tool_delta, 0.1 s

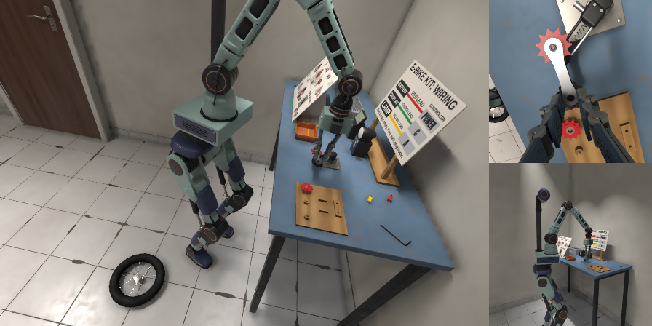R 347 548 698, -1 100 0, 98 1 -22, 20. Base. Camera 662, 7 66 75, 99 -11 0

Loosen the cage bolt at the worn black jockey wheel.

R498500502500500558500 B500500500
